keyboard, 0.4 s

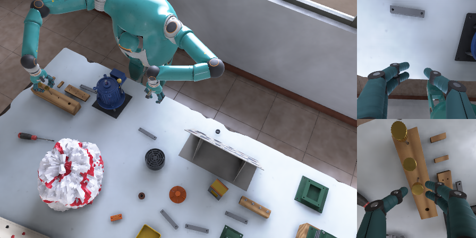R -707 1394 912, 0 100 1, 67 0 75, 35, tips 0 -26 145, 12 25 147, -12 26 146. L -83 1377 845, -1 100 0, -88 -1 47, 29, tips 0 24 145, 12 -23 146, -12 -23 146. Base. Camera 1529, 3 89 46, 100 -4 0

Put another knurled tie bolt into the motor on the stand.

R> f1 x17 thumb 0 12 0 index 0 -12 0 middle 0 -11 0
